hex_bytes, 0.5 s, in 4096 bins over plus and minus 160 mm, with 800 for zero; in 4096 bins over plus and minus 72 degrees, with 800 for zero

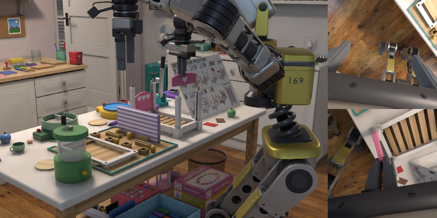R 73 311 1624, 0 100 0, -62 0 79, 5. L -102 179 1106, 0 100 0, 11 0 99, 110. Base. Camera 580, 0 27 96, 100 0 0

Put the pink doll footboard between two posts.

6AC7F98E77FF80B6EAFF9800800800800800800000800800800
